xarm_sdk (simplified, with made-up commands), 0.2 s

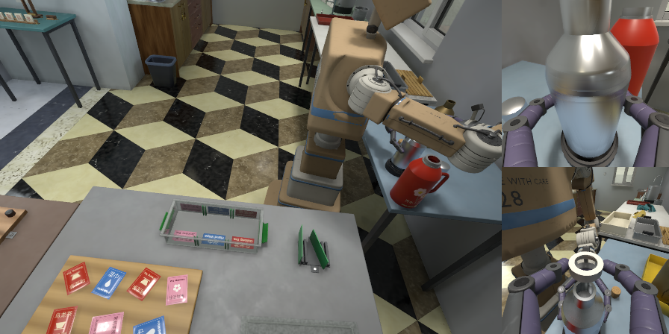R 329 -78 1058, -56 79 -26, 82 58 0, 39, tips 0 -27 146, 0 28 147. L 327 -68 899, 55 -79 -27, -82 -57 1, 79, tips 0 52 146, 0 -43 147. Base. Camera -163 -1023 1552, -13 70 -71, 97 25 6
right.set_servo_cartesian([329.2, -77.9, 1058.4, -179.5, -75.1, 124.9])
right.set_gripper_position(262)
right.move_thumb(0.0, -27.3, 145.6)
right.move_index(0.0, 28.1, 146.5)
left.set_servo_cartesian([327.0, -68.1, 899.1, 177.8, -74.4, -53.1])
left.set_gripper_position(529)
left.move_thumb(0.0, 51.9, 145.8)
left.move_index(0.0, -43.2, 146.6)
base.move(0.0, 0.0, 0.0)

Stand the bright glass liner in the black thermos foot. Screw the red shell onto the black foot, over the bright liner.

right.set_servo_cartesian([330.1, -79.3, 1033.0, -179.7, -75.1, 125.1])
right.set_gripper_position(162)
right.move_thumb(0.0, -17.8, 142.9)
right.move_index(0.0, 14.9, 143.1)
left.set_servo_cartesian([327.1, -68.1, 899.6, 177.7, -74.4, -53.0])
left.set_gripper_position(428)
left.move_thumb(0.0, 21.2, 141.9)
left.move_index(0.0, -0.8, 135.0)
base.move(0.2, 0.0, 0.0)
